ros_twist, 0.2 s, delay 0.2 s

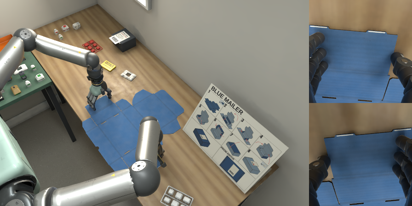R 558 -196 22, -5 0 -100, -100 2 5, 92, tips 0 -54 149, 23 56 150, 0 56 150, -23 56 150. L 564 263 22, -4 0 -100, 100 -1 -4, 93, tips 0 54 149, 23 -57 150, 0 -57 150, -23 -57 150. Base. Camera 234 -623 1200, 37 47 -80, 78 -62 0

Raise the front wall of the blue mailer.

right_twist: {linear: {x: -0.023, y: 0.001, z: 0.007}, angular: {x: 0.00, y: 0.00, z: 0.00}}
right_gripper: {position: 0.092}
right_thumb: {thumb_x: 0.000, thumb_y: 0.009, thumb_z: -0.005}
right_index: {index_x: 0.000, index_y: -0.015, index_z: -0.001}
right_middle: {middle_x: 0.000, middle_y: -0.015, middle_z: -0.001}
right_ring: {ring_x: 0.000, ring_y: -0.015, ring_z: -0.001}
left_twist: {linear: {x: -0.023, y: 0.000, z: 0.013}, angular: {x: 0.00, y: 0.00, z: 0.00}}
left_gripper: {position: 0.102}
left_thumb: {thumb_x: 0.000, thumb_y: 0.003, thumb_z: -0.005}
left_index: {index_x: 0.000, index_y: 0.000, index_z: 0.000}
left_middle: {middle_x: 0.000, middle_y: 0.000, middle_z: 0.000}
left_ring: {ring_x: 0.000, ring_y: 0.000, ring_z: 0.000}
cmd_vel: {linear: {x: 0.000, y: 0.000}, angular: {z: 0.00}}
